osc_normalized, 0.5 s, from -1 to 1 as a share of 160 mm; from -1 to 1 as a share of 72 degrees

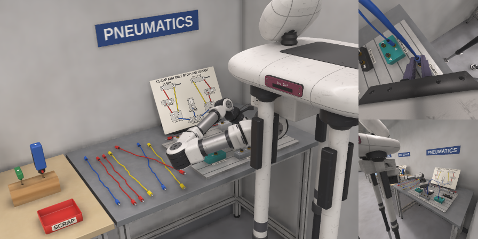R 519 -188 100, -27 -63 -73, -92 39 1, 14. Base. Camera -700 938 892, 79 -47 -39, -53 -85 -6

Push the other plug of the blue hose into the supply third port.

[-0.003, 0.001, -0.028, 0.000, 0.000, 0.000, 0.99, 0.000, 0.000, 0.000]
